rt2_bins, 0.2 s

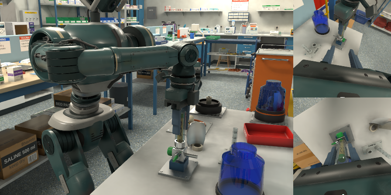R 482 -99 133, -1 0 -100, -7 100 0, 37. L 400 40 198, 38 -72 -59, -88 -47 0, 45. Base. Camera 875 -748 433, -60 75 -27, 78 62 0

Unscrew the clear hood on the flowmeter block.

0 128 128 128 127 127 38 168 128 128 128 128 128 128 152 128 128 128
